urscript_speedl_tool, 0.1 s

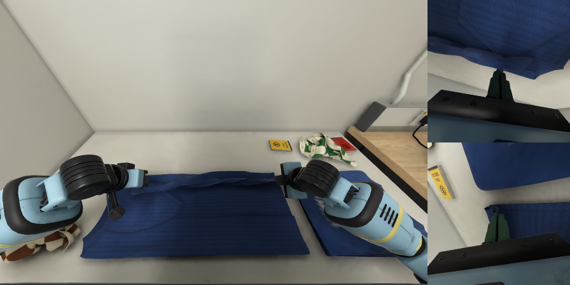R 255 482 313, -2 86 52, 1 52 -86, 2. L -242 428 278, 10 85 51, -99 12 0, 2. Base. Head 0 42. Camera 1380, 0 67 74, 100 0 0

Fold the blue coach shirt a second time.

speedl(in_tool([0.001, 0.044, 0.002, 0.14, 0.00, 0.01]), a=5) # right
rq_move(255) # right
speedl(in_tool([0.121, 0.013, 0.028, 0.14, 0.07, -0.05]), a=5) # left
rq_move(254) # left
set_base([0.000, 0.000, 0.00])
set_head([0.00, 0.00])
